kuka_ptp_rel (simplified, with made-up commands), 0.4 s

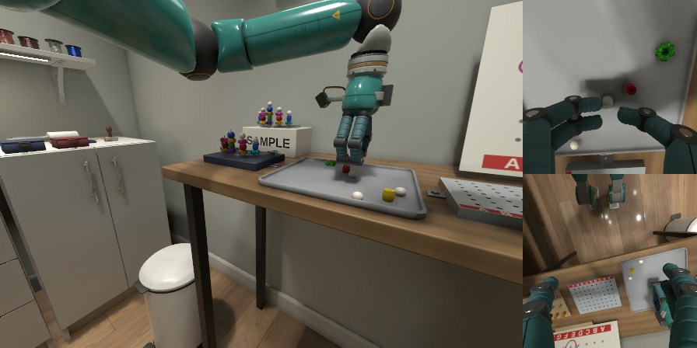R joints 145 40 -69 99 121 -99 6, 370 41 1045, 0 0 -100, 0 100 0, 126, tips 0 -75 146, 12 74 147, -12 74 147. L joints 99 65 -57 101 -92 97 63, 535 198 833, 1 -1 -100, 100 8 1, 16, tips 0 17 129, 12 -16 131, -12 -16 130. Torso joints 350. Base. Camera 156 66 917, 67 68 -28, 71 -70 0

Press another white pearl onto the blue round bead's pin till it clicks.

L: PTP_REL {A1 -2.19, A2 -0.60, A3 -0.94, A4 0.05, A5 -2.05, A6 -2.21, A7 -0.12}
